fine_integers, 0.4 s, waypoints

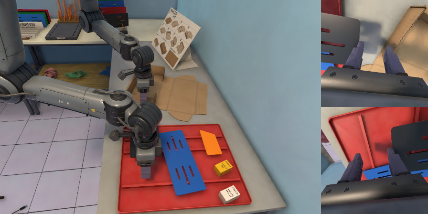R 302 -305 96, 0 -2 -100, -10 99 -2, 56. L 265 39 97, 0 2 -100, -11 99 2, 47. Base. Camera 330 -655 657, 2 75 -66, 100 2 5
30184,-30501,9636,-1552,31353,-252,5629,26478,3856,9670,1713,-31357,-296,4668,0,0,0

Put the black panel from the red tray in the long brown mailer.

28414,-19750,9649,-514,31433,-6,5992,27356,13407,9824,504,-31436,-63,5031,0,4,-1
